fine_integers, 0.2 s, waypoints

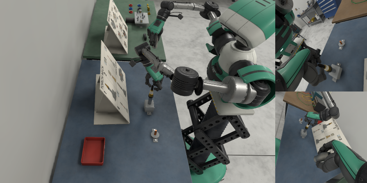R 375 -294 264, 1 1 -100, 58 81 1, 21, tips 15 29 124, 24 65 125, 7 64 125, -10 43 56, -22 42 51. L 399 -6 162, 0 0 -100, 77 -64 0, 8, tips 17 -31 107, 18 -64 108, 7 -43 74, -10 -40 66, -21 -39 59. Base. Camera 570 862 973, -8 -72 -69, -100 3 8
37465,-29448,26431,9587,29856,182,2096,1451,2862,12426,2357,6468,12487,684,6447,12505,-971,4304,5569,-2206,4197,5101,39858,-580,16175,28394,13377,-3,777,1728,-3066,10655,1787,-6351,10823,654,-4336,7442,-1009,-3995,6596,-2096,-3943,5939,0,0,0

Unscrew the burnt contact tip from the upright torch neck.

37448,-29442,26481,9587,29853,181,578,1668,4572,11919,2193,5503,12190,584,5647,12105,-983,4238,5587,-2161,4158,5101,39875,-593,16243,28336,13502,-5,59,1728,-3555,10653,1815,-5895,10822,654,-4338,7454,-1017,-3987,6582,-2142,-3956,5885,-6,4,1
